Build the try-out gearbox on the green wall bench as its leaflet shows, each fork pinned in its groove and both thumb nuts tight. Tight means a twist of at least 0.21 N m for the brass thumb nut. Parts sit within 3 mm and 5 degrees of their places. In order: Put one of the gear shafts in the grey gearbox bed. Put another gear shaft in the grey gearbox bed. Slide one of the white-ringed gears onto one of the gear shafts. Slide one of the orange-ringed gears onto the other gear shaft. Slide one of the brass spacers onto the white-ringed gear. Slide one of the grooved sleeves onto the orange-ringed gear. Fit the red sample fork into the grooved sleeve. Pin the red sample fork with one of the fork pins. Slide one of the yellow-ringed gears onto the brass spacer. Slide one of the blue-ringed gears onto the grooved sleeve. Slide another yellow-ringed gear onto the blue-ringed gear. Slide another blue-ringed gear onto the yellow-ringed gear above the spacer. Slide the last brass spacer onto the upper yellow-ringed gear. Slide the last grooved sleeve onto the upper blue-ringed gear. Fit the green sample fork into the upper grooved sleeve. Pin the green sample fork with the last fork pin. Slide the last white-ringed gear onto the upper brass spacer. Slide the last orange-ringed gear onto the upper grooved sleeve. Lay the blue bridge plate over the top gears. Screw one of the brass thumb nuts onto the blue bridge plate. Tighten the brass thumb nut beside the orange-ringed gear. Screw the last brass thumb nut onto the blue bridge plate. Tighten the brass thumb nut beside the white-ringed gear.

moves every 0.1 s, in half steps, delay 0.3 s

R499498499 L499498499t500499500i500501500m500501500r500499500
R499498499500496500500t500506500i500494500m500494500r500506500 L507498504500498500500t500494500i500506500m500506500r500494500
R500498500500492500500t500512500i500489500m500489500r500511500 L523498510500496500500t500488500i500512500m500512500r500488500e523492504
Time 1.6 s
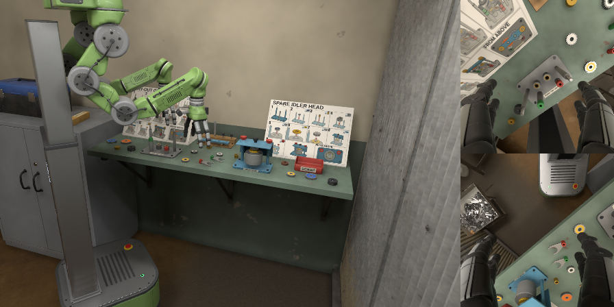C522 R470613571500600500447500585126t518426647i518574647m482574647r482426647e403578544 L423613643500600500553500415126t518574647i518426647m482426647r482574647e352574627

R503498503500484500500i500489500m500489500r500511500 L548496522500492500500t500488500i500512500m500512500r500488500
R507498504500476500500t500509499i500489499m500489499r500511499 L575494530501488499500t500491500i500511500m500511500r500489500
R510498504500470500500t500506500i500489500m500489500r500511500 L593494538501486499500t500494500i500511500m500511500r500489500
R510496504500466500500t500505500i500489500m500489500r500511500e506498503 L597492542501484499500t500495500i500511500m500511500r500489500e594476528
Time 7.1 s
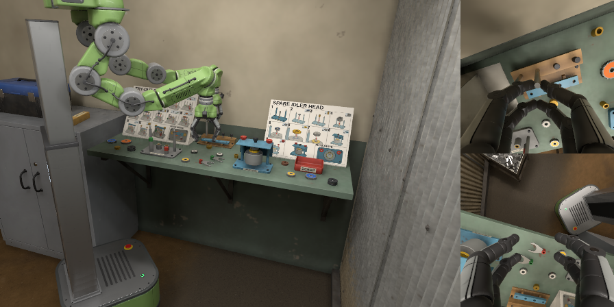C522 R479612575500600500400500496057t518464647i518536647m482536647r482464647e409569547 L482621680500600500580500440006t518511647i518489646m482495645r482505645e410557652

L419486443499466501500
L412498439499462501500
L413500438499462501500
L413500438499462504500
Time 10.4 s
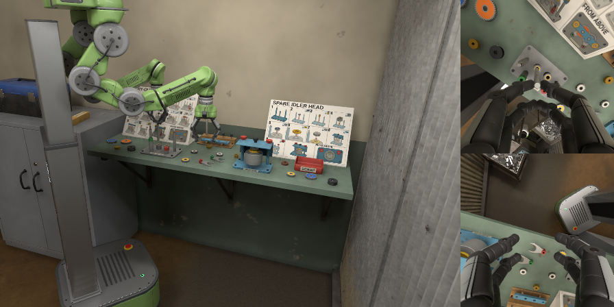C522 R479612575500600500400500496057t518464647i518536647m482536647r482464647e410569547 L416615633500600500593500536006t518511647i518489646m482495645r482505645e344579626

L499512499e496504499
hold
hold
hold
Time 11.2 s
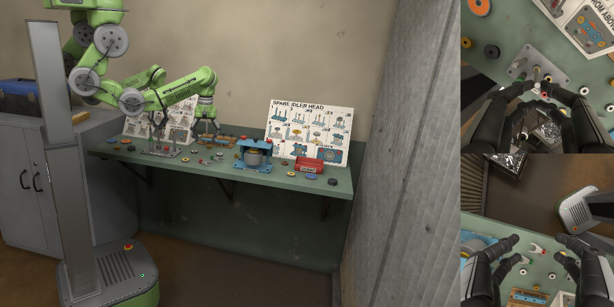C522 R479612575500600500400500496057t518464647i518536647m482536647r482464647e410569547 L417619633500600501593500536006t518511647i518489646m482495645r482505645e344580626

L499514499e494502500
L497510500t500491496i500514494m500510495r500490495
L497504500t500497499i500505499m500503499r500497499
Lt500501500i500499500m500499500r500501500
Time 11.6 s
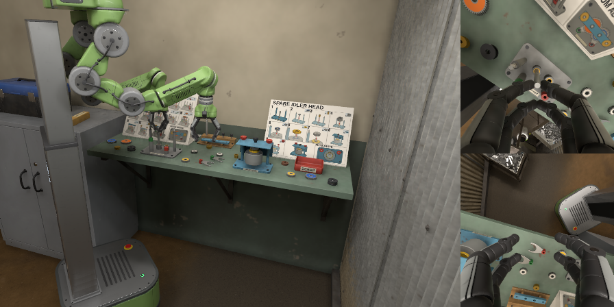C522 R479612575500600500400500496057t518464647i518536647m482536647r482464647e410569547 L417624633500600501593500536006t518511647i518489646m482495645r482505645e343581626

Lt500501500m500499500r500501500
Lt500502500i500498500m500498500r500502500
Lt500502500i500498500m500498500r500502500
Lt500505500i500495500m500493500r500507500
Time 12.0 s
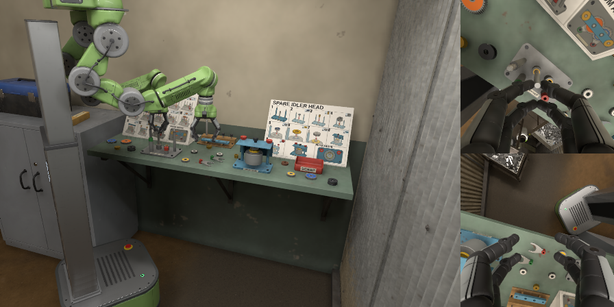C522 R479612575500600500400500496057t518464647i518536647m482536647r482464647e410569547 L416625633500600501593500536009t518512647i518487647m482493646r482507646e342582626

Lm500493501r500507501
Lt500503500i500498500m500493501r500507501
hold
hold
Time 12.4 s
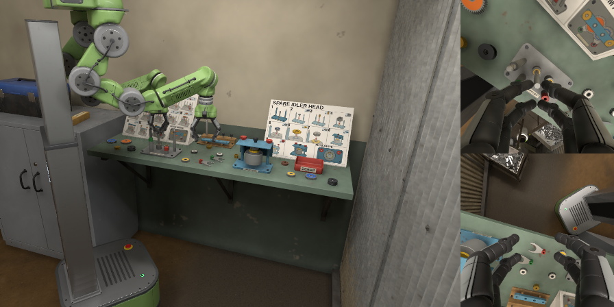C522 R479612575500600500400500496057t518464647i518536647m482536647r482464647e410569547 L416625633500600501593500536015t518516647i518484647m482489645r482511645e342582626

Lm500498500
Lr500501500
hold
hold
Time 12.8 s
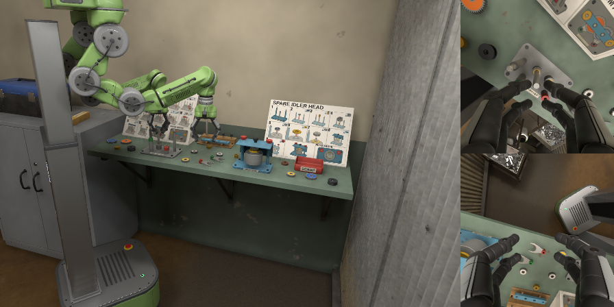C522 R479612575500600500400500496057t518464647i518536647m482536647r482464647e410569547 L416625633500600501593500536018t518517647i518483647m482484646r482516646e342582626

R501498496500506500500t500506500i500494500m500494500r500506500 L499484499
R507498490500512500500t500511500i500489500m500489500r500511500 L500466500t500501499i500499499m500499500r500502500
R515496481500520500500t500512500i500488500m500488500r500512500 L512452511i500499499
R520496475499528499500t500504500i500494499m500494499r500506499 L528446525t500501500i500499500m500499500
R525496472499532499500t500512497i500482495m500482495r500517495 L551458545499502501500
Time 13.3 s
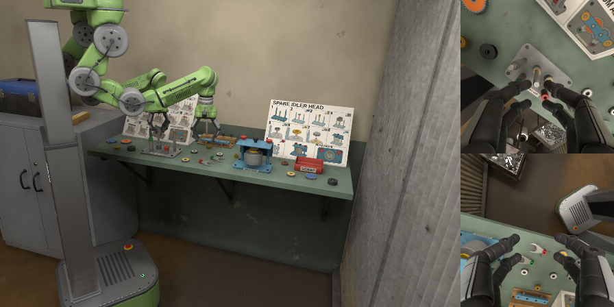C522 R479612574500600500400500499052t518466647i518534647m482534647r482466647e410569547 L417623633500600501593500536018t518517647i518483647m482483646r482517646e343581626

R527494470500534500500t500501500i500498500m500498500r500502500 L568476562
R527494470500534500500t500509498i500488497m500488497r500512497e511502499 L576486568e578466521
R525496472500534500500t500497501i500505502m500505502r500495502 L577488570501502499500e578468527
R520496475500530500500t500498501 L577486570e580480531
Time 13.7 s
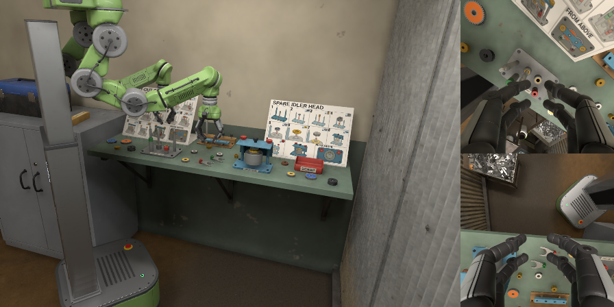C522 R484611568500600500402500521025t518479646i518520645m482520645r482480645e413570547 L425613640499600500594501535021t518519647i518482647m482482646r482518646e351575627

R512500481499522499500 L576488568e581482535
R508504488499514499500 L576484568501502496500
R503508494 L577484570
R500506497 L577486570500502497500
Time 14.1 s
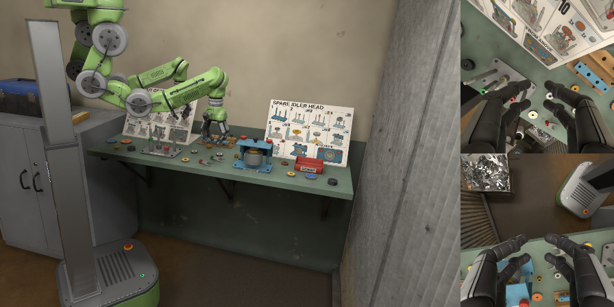C522 R489611563499600500410499543027t518478646i518521646m482521646r482479646e417570547 L442611655498600500594501534021t518519647i518482647m482482646r482518646e369569633

L577488570
L577494570503502497500
L573504566
L554526548
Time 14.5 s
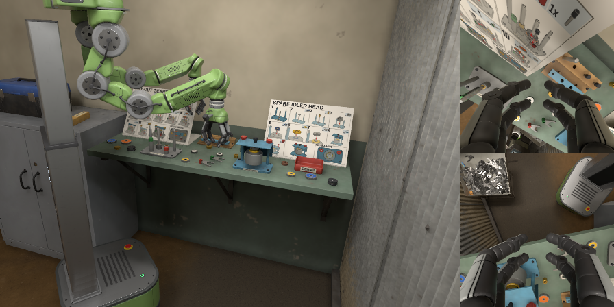C522 R491612562500600500412500547029t518477647i518522646m482522646r482477646e418571546 L461608672498600499594502533021t518519647i518482647m482482646r482518646e392560645

L531544528501500496500
L513540512
L502524504
L499512499
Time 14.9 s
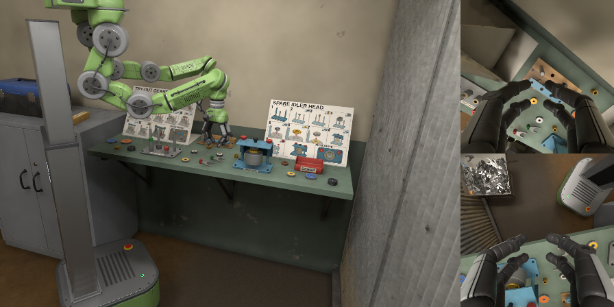C522 R491612562500600500412500547029t518477647i518522646m482522646r482477646e418571546 L473612682498600499595502532021t518519647i518482647m482482646r482519646e403556651

hold
L499502499
L497502500
hold
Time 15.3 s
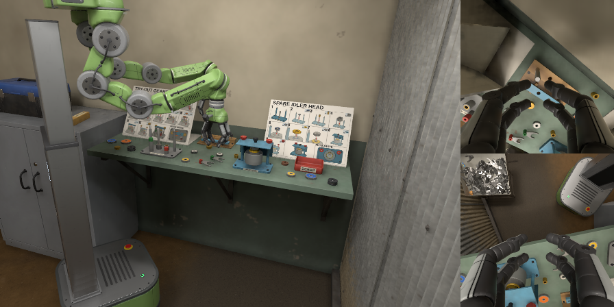C522 R490612561500600500412500547029t518477647i518522646m482522646r482477646e418571546 L474617683500600500595500532021t518519647i518482647m482482646r482519646e404557652

hold
hold
hold
hold
L496498499
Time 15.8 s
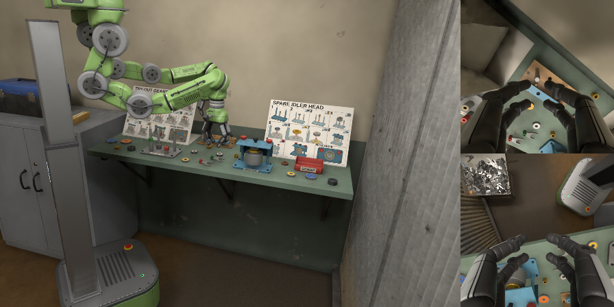C522 R490612562500600500412500547029t518477647i518522646m482522646r482477646e418571546 L475617684500600500595500532021t518519647i518482647m482482646r482519646e404558652

hold
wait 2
L497508497
L497520497
L497530500
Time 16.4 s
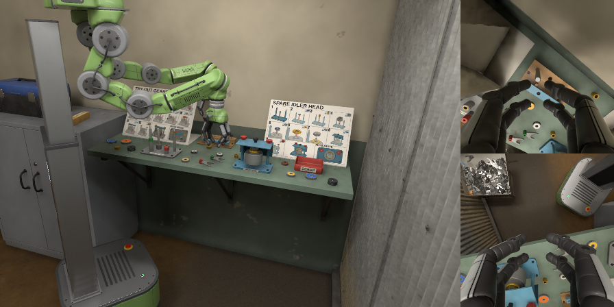C522 R490612562500600500412500547029t518477647i518522646m482522646r482477646e418571546 L474617683500600500595500532021t518519647i518482647m482482646r482519646e404558652

L497530500
L497524500
L497514500t500497500i500503500m500502500r500498500
L497506500t500494500i500505500m500505500r500495500
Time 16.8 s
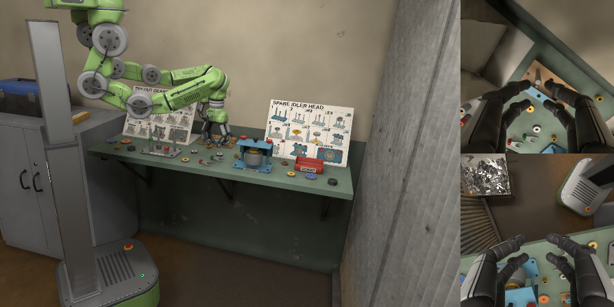C522 R490612562500600500412500547029t518477647i518522646m482522646r482477646e418571546 L474622683500600500595500532021t518519647i518482647m482482646r482519646e404559652

L496504499i500505500
Lt500494500i500505500m500505500r500495500
Lt500494500i500505500m500505500r500495500
Lt500499500i500501500m500505500r500495500
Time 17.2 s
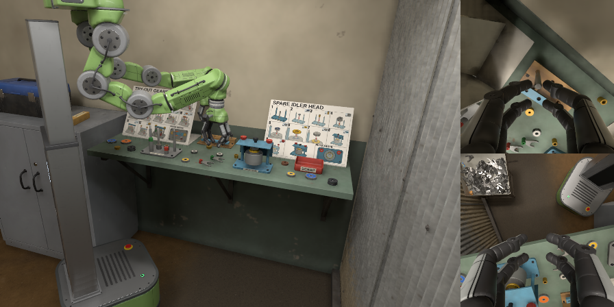C522 R490612562500600500412500547029t518477647i518522646m482522646r482477646e418571546 L474625683500600500595500532014t518515647i518485647m482484646r482516647e404561652

Lm500505500r500495500
Lm500505500r500495500
Lm500505500r500495500
Lt500496499i500504499m500502499r500498499
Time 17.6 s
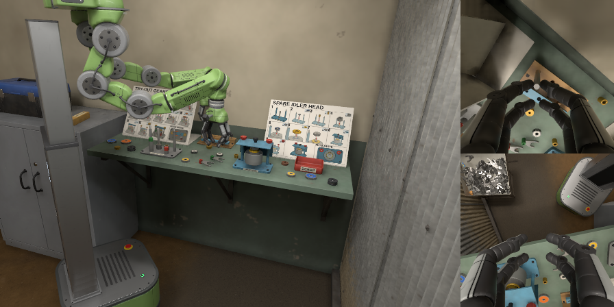C522 R490612562500600500412500547029t518477647i518522646m482522646r482477646e418571546 L474625683500600500595500532010t518512647i518486647m482491647r482510647e403561652

Lt500492497i500511496m500507496r500493496
Lt500488495i500517493m500513493r500487493
L499490499t500488494i500518491m500515492r500485492
L499478499t500487494i500518492
L497460500
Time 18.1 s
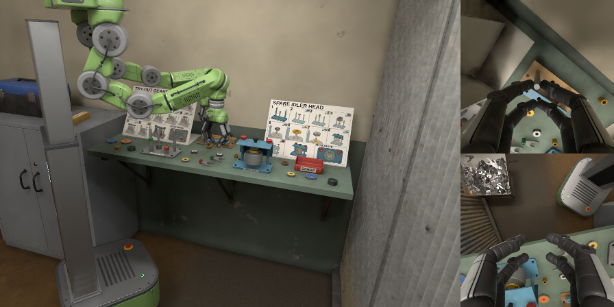C522 R490612562500600500412500547029t518477647i518522646m482522646r482477646e418571546 L474626683500600500595500532007t518511647i518487647m482494646r482506646e403561652

L494442497
L485430481500502500500
L472430459500504500500
L456446436500506500500
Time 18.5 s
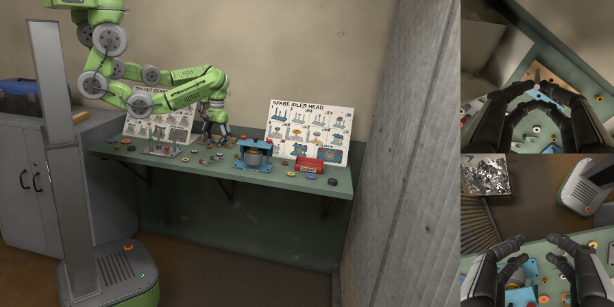C522 R491612562500600500412500547029t518477647i518522646m482522646r482477646e418571546 L474620683500600500595500532006t518511647i518488647m482495645r482506645e403560652

L442464421499508501500
L433480416499508501500
L430490416500508503500
L426500418499508504500
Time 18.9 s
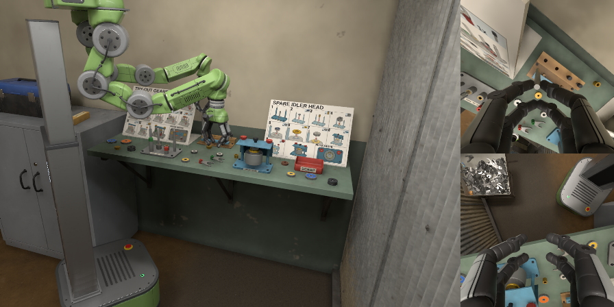C522 R490612562500600500412500547029t518477647i518522646m482522646r482477646e418571546 L466606671501600501596499528006t518510647i518488647m482495645r482506645e394560644

L425508422497508503500
L421512423497508503500
L420512425499508504500e420510466
L421512423500508503500e421508472
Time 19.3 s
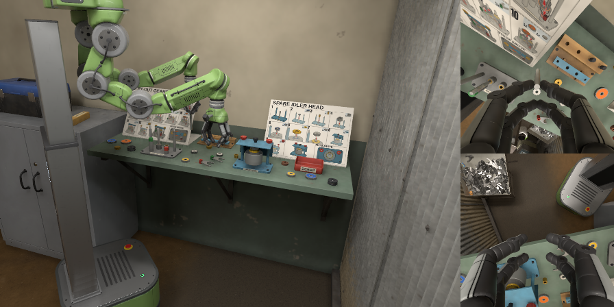C522 R490612561500600500412500547029t518477647i518522646m482522646r482477646e418571546 L452605655501600501597498523006t518510647i518488647m482495645r482506645e382564636

L424514426499506501500e422510476
L431516436497506503500
L445514448497506503500
L467516468
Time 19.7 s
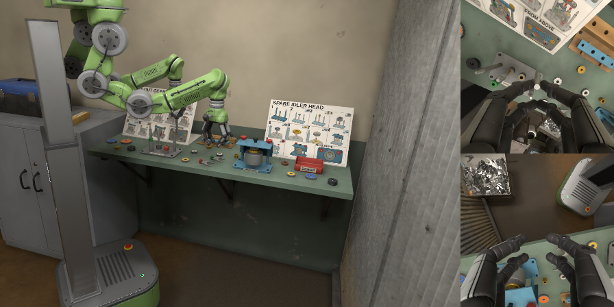C522 R490612561500600500412500547029t518477647i518522646m482522646r482477646e418571547 L433608637501600501599498517006t518510647i518488647m482495645r482506645e359568628

L485518487
L496512496
L499504499
L497502500
